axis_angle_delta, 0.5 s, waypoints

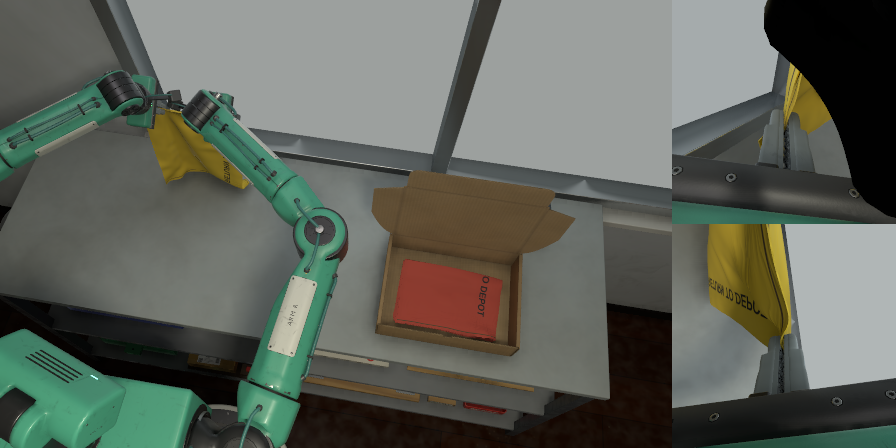R 808 -22 323, 51 1 -86, 86 1 51, 2. L 805 146 349, 50 0 -86, -86 -1 -50, 3. Base. Camera 9 -415 1457, 45 7 -89, 16 -99 0

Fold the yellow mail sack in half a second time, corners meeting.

right position: -0.3 -0.2 0.1; rotation: 0.09 0.99 -0.05 0.3; gripper: 0.0
left position: -0.3 -0.2 -0.2; rotation: -0.03 1.00 -0.05 0.6; gripper: 0.0
